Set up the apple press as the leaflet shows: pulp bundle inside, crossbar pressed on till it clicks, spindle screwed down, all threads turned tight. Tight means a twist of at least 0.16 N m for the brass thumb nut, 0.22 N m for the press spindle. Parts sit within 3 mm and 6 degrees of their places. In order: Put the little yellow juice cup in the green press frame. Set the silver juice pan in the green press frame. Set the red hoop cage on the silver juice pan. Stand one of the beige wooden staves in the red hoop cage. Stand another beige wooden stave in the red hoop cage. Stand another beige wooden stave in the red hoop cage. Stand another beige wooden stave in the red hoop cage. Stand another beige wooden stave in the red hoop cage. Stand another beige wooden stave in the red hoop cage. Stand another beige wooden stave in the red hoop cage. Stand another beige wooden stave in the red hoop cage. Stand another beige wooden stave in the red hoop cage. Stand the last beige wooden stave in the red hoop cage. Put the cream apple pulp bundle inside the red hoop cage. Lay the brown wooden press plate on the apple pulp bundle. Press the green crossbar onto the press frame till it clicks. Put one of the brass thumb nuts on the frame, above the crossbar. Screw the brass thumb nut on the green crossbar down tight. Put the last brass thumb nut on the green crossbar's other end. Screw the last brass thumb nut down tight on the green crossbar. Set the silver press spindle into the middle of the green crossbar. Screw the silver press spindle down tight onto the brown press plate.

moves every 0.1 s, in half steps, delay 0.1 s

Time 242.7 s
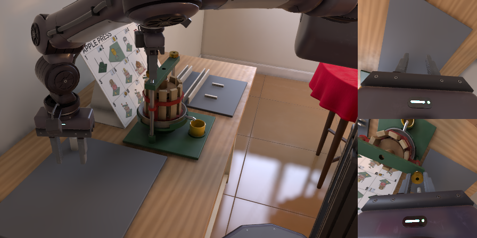C534 R487606464500600500522500403029e542510508 L447629396500600500400500497042e499522356

R506498503
hold
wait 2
R504500502
R504502502
R504506502
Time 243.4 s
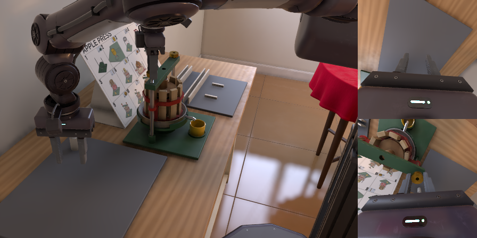C534 R488606464500600500522500403029e542510508 L447629396500600500400500497042e499522356

R504508502
R504508502
R504508502
R504506502
hold
